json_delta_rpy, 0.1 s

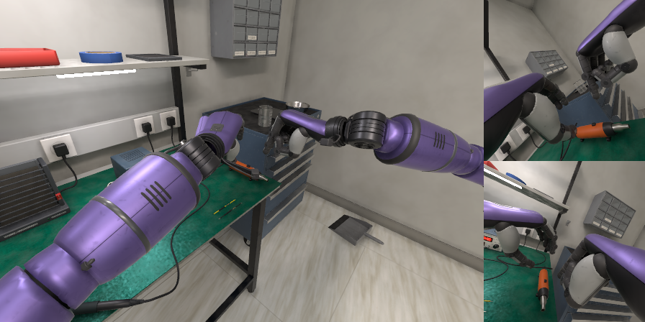R 764 -574 135, 57 12 -81, 80 -30 51, 0, tips 37 78 140, 30 83 218, 11 76 130, -17 70 116, -39 68 105. L 859 -492 139, 36 -59 -73, -38 62 -69, 70, tips 27 -34 217, 37 -130 219, 7 -130 219, -22 -131 213, -48 -135 191. Camera 356 58 502, 56 -67 -49, -75 -66 4

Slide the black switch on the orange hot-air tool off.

{"right": {"position": {"x": 3.2, "y": 2.8, "z": -3.9}, "rotation": {"roll": -1.3, "pitch": -0.4, "yaw": 0.7}}, "left": {"position": {"x": 4.6, "y": -3.3, "z": -4.9}, "rotation": {"roll": 1.9, "pitch": 0.4, "yaw": -0.6}}}
